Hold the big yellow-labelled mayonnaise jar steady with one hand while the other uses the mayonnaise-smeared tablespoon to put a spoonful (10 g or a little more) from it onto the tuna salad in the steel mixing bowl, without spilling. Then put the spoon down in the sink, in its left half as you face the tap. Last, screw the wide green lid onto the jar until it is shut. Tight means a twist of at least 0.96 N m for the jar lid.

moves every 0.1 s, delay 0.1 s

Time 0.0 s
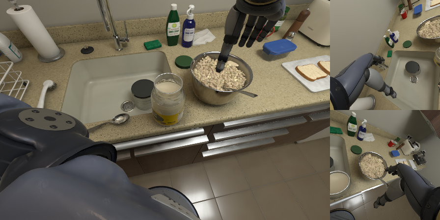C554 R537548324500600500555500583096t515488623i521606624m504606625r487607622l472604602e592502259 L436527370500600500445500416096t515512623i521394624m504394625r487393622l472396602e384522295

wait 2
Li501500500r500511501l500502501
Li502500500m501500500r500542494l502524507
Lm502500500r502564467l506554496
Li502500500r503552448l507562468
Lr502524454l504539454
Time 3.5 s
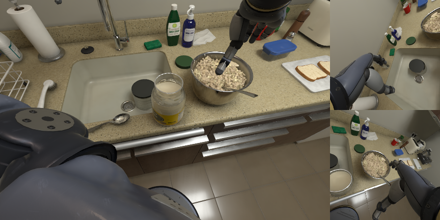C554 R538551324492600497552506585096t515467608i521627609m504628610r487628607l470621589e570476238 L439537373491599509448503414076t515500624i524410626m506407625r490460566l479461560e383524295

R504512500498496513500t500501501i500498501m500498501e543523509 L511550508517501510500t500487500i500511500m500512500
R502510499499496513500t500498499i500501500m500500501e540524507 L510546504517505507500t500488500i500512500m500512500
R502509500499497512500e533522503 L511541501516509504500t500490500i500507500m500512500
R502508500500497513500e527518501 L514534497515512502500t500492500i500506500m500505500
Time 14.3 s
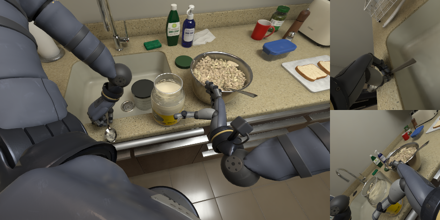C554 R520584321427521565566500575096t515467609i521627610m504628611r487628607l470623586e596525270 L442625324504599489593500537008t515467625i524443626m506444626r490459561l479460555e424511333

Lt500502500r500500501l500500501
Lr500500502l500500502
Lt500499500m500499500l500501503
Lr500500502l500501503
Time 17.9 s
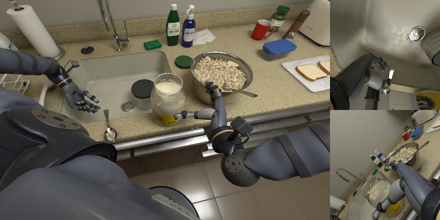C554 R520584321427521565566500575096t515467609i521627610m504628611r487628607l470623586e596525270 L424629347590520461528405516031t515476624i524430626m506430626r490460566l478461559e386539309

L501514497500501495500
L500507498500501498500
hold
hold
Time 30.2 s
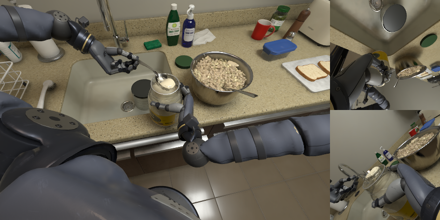C554 R502595334427516566566492575096t520487622i522607624m504609625r487611620l472606601e590557278 L475578357600504505503401515000t514461624i523449625m506449625r490457556l478458551e385521296

L514491503494492493500
L531491513497493497500e506505519
L542492519499493500500e512503530
L545494520498492502500e516502534
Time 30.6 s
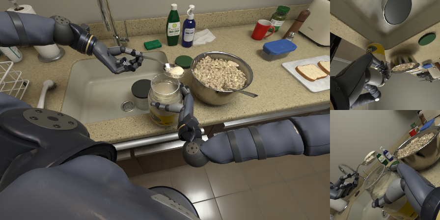C554 R502594334427516566566492575096t520487622i522607624m504609624r487611620l472606601e590557278 L481574359599495516491403523000t514461624i523449625m506449625r490457556l478458551e385523298

L543495517496490504500e519499533
L540497513494489506500e521495531
L538498512493489507500e527486530
L539498512492488507500e540469529
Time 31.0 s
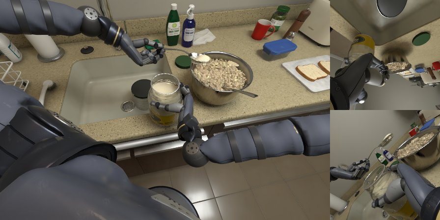C554 R502594334427516566566492575096t520487622i522607624m504609624r487611620l472606601e590557278 L499573367596502529494404528000t514461624i523449625m506449625r490457556l478458551e393522312

L541499511492488508500e552456525
L536499508493490507500
L527499505495492505500
L514499502497496502500
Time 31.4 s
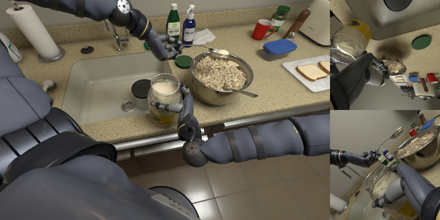C554 R501594334427516566566492575096t521487622i522607624m504609624r487611620l472606601e589557278 L514574373588516544498407538000t514461624i523449625m506449625r490457556l478458551e412507322

hold
L499500500500500500500
hold
hold
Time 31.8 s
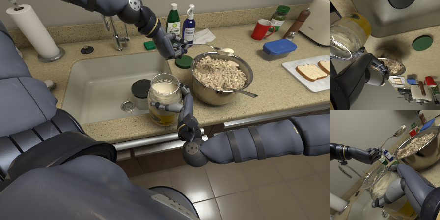C554 R502594334427516566566492575096t521487622i522607624m504609624r487611620l472606601e590557278 L518574374586519547499409540000t514461624i523449625m506449625r490457556l478458551e418504324

hold
L501499498
hold
L501499499
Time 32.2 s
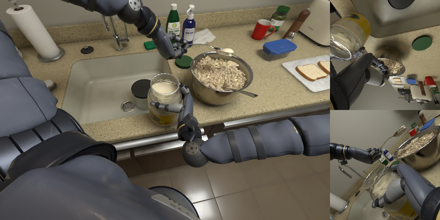C554 R501594334427516566566492575096t520487622i522607624m504609624r487611620l472606601e590557278 L518574374586519547499408540000t514461624i523449625m506449625r490457556l478458551e418504324

hold
hold
hold
hold
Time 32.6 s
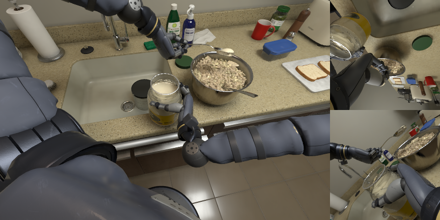C554 R501594334427516566566492575096t521487622i522607624m504609624r487611620l472606601e590557278 L518573374586519547499408540000t514461624i523449625m506449625r490457556l478458551e418503324

hold
hold
hold
hold
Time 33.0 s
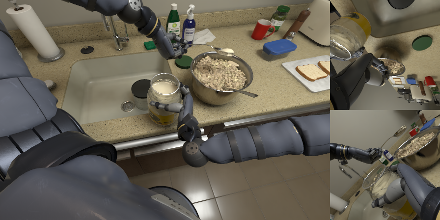C554 R501594334427516566566492575096t521487622i522607624m505609625r487611620l472606601e590557278 L518574374586519547499408540000t514461624i523449625m506449625r490457556l478458551e418503324

hold
hold
hold
hold
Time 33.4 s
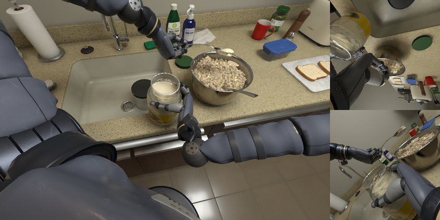C554 R501594334427515566566492575096t521487622i522607624m505609625r487611620l472606601e590557278 L518574374586519547499408540000t514461624i523449625m506449625r490457556l478458551e418503324

hold
Rt493507501i499491503m499491501r500498501
Rt492504500i499493502
Ri499492503
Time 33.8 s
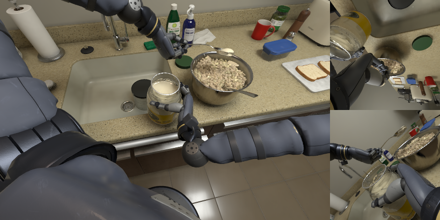C554 R501594334427515566566492575096t522487622i522608623m505609625r487611620l472606601e590557278 L518574374586519547499408540000t514461624i523449625m506449625r490457556l478458551e418503324

Rt493509501i499489503r500497501
Rt495512502i499489503m499491501r500496501l500499501
hold
hold
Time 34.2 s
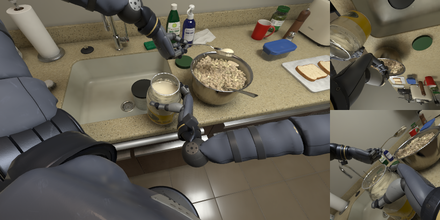C554 R501594334427515566566492575096t521486622i522605624m505609624r488610620l472606601e590557278 L518574374586519547499408540000t514461624i523449625m506449625r490457556l478458551e418503324

Rr500497501l500498501
hold
hold
Rl500498501
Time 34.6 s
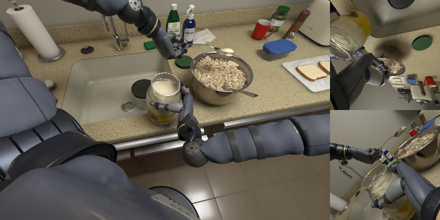C554 R501594334427516566566492575096t522486622i522605624m505608624r488610620l472603603e590557278 L518573374586519547499408540000t514461624i523449625m506449625r490457556l478458551e418503324

hold
hold
Rr500497501l500498501
Rt493512503i499491503m499490501
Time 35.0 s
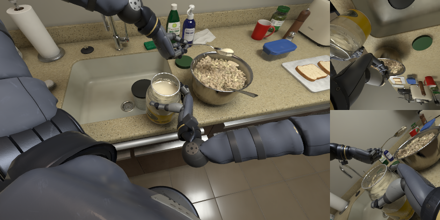C554 R501594334426515566566492575096t523485621i522604624m505608625r488609621l472601604e590557278 L518573374586519547499408540000t514461624i523449625m506449625r490457556l478458551e418503324

hold
hold
Rr500498501l500498501
hold
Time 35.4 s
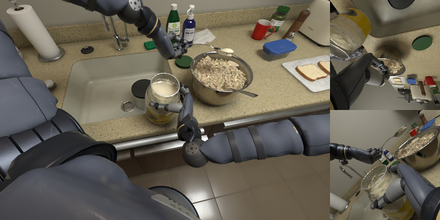C554 R501594334426515566566492575096t523483621i523605625m506606625r488608621l472599605e590557278 L518573374586519547499408540000t514461624i523449625m506449625r490457556l478458551e418503324

hold
hold
hold
hold
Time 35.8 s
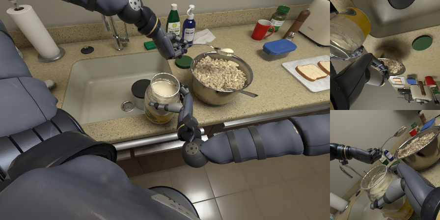C554 R501594334426515566566492575096t523483621i523605625m506606625r488607622l472598605e590557278 L518573374586519547499408540000t514461624i523449625m506449625r490457556l478458551e418503324

hold
hold
R503504499499500499500
hold
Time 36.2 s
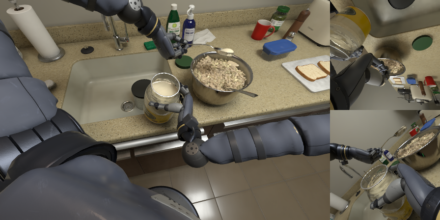C554 R501594334426515566566492575096t524483621i523605625m506606625r488607622l472598606e590557278 L518573374586519547499408540000t514461624i523449625m506449625r490457556l478458551e418503324

hold
hold
hold
hold
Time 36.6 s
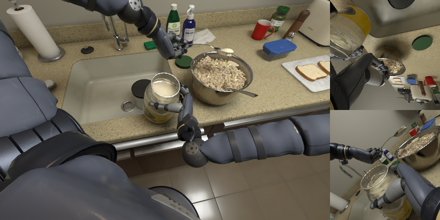C554 R501594334426516566565492575096t524483621i523605625m506606625r488607622l472598606e590557278 L518573374586519547499408540000t514461624i523449625m506449625r490457556l478458551e418503324

Lt506464480i496516492m498518489
hold
hold
hold
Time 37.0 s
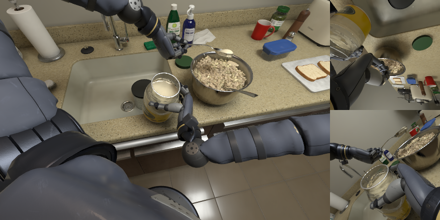C554 R501594334426516566565492575096t524483621i523605625m506606625r488607622l472597606e590557278 L518573374586519547499408540000t514461624i524450625m507448625r490457556l478458551e418503324

hold
hold
hold
Lt507464480i495514493m497520488
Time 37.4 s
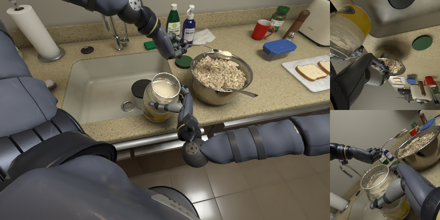C554 R501594334426516566565492575096t524483621i522605625m506606625r488607622l472597606e590557278 L518573374586519547499408540000t514461624i525450625m507448625r490457556l478458551e418503324

hold
hold
Li501518492m498518489
hold
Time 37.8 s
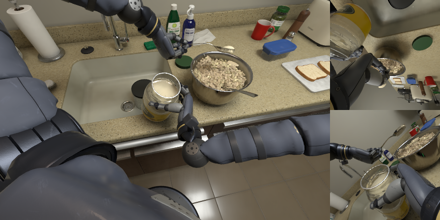C554 R501594334426516566565492575096t524483621i522605625m506606625r488607622l472597606e590557278 L518573374586519547499408540000t515461624i517449625m506450625r490457556l478458551e418503324

hold
hold
Lt504463480i498517491
hold
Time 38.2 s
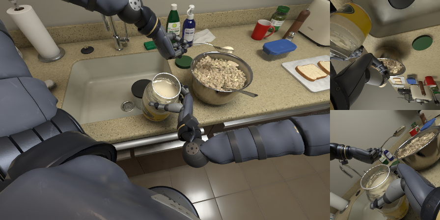C554 R501594334426516566565492575096t524483621i522605625m506606625r488607622l473597606e590557278 L518573374586519547499408540000t516461624i521449625m506450625r490457556l478458551e418503324

hold
hold
hold
hold
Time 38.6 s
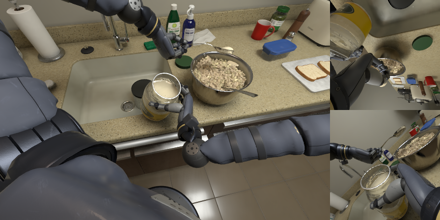C554 R501594334426516566565492575096t524483621i522605625m506606625r488607622l473597606e590557278 L518573374586519547499408540000t516461624i522449625m506450625r490457556l478458551e418503324

Lt503464480i497516492
hold
Li496515493
Li494510496m498519488
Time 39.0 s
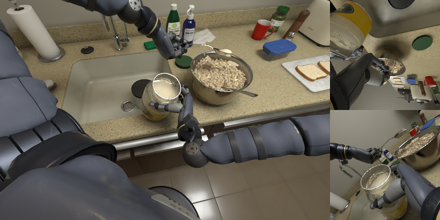C554 R501594334426516566565492575096t524483621i522605625m506606625r488607622l473597606e590557278 L518573374586519547499408540000t515461624i527451624m507448626r490457556l478458551e418503324

Li494509496m498520487
hold
Li494512494m498520487
hold
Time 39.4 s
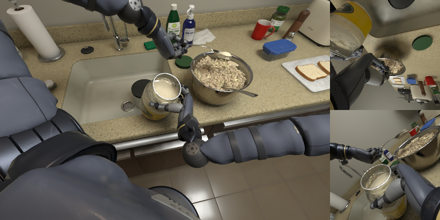C554 R501594334426516566565492575096t524483621i522604625m506606625r488607622l473597606e590557278 L518573374586519547499408540000t514461624i525450625m506448625r490457556l478458551e418503324

hold
Lt506464480i496514493
hold
hold
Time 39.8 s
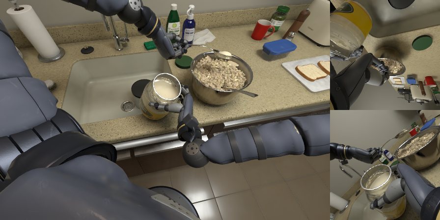C554 R501594334426516566565492575096t524483621i522604625m506606625r488607622l473597606e590557278 L518573374586519547499408540000t514461624i524450625m506448625r490457556l478458551e418503324

Li494511495
hold
hold
Li495514493
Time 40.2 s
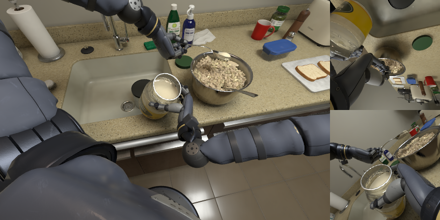C554 R501594334426516566565492575096t524483621i522604625m506606625r488606622l473597606e590557278 L518573374586519547499408540000t514461624i525450625m507448625r490457556l478458551e418503324

hold
hold
Lt507463480i493511495
hold
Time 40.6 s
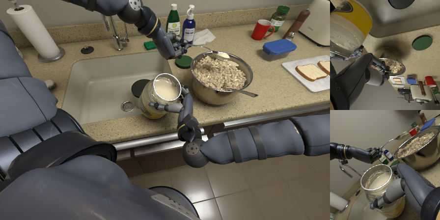C554 R501594333426516565565492575096t524483621i522604625m506606625r488606622l473597606e590557278 L518573374586519547499408540000t514461624i527451624m507448625r490457556l478458551e418503324

Rt492527505i499485504m499488501r500497500
Rt494542504i499477504m499484501r500495501 Li494515493
Rt494543504i499476504
Rm499484501r500495501
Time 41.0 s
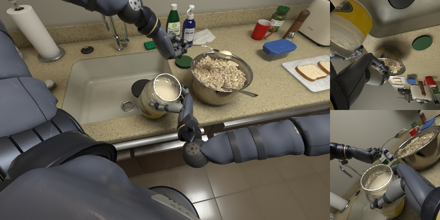C554 R501594333426516565565493575096t524484621i522603625m505605625r488605622l473597606e590557278 L518573374586519547499408540000t515461624i525449625m507448625r490457556l478458551e418503324

Rt493543503i499477503r500496501l499500500 Lt507463479i492512493
hold
R503502500t493548504i499473502m499479500l500497501
R503500500 Li501517492
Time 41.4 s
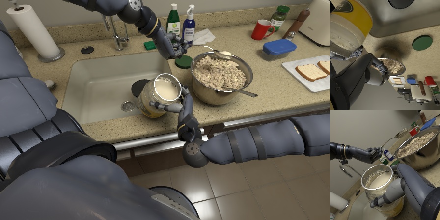C554 R501594333426516565565493576096t525486622i521602625m505606625r487604622l472595607e590557278 L518573374586519547499408540000t515461624i518448625m506449625r490457556l478458551e418503324

R503499500499501499500l500497501
R503497499498501498500l500501500
R505497498497500496500 Lt503464480m498517489
R506497498497500495500 Li495516493
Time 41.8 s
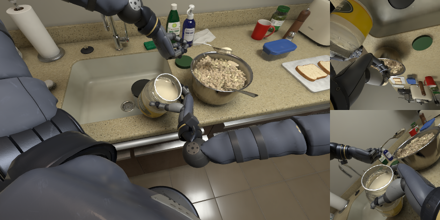C554 R501594333426518565565493575096t522484622i521601625m504604625r487604622l472591608e590555278 L518573374586519547499408540000t518461624i524448625m506450625r490457556l478458551e418503324

R508498497497501495500
R508498497496501494500 Lt501463479i495515493
R508498498496500494500
R507498498496500494500
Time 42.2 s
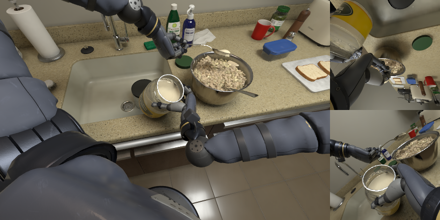C554 R503594332428526564565493576096t522485622i520601625m504605625r487603623l473592608e592551278 L518573374586519547499408540000t518461624i527450625m506449625r490457556l478458551e418503324

R508498498496501494500
R508498498496501494500e500480499
R507499498497500494500e497477500
R506499498497500495500e496478500
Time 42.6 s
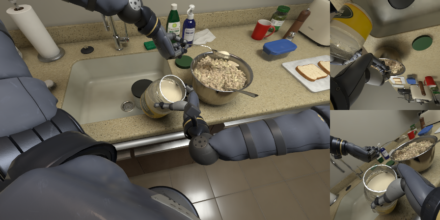C554 R505593332430535562564493576096t522485622i520601625m505604625r487602623l473592608e592545277 L518573374586519547499408540000t517461624i527450625m506449625r490457556l478458551e418503324

R506500498498501496500e497485500
R505500499e498492500
Re499494500
hold
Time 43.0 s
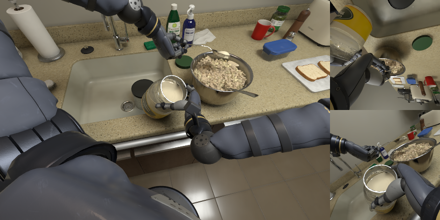C554 R506593331431539561564492577096t522485622i521601625m505603625r487601623l473592608e591539277 L518573374586519547499408540000t517461624i527450625m506449625r490457556l478458551e418503324

hold
hold
hold
hold
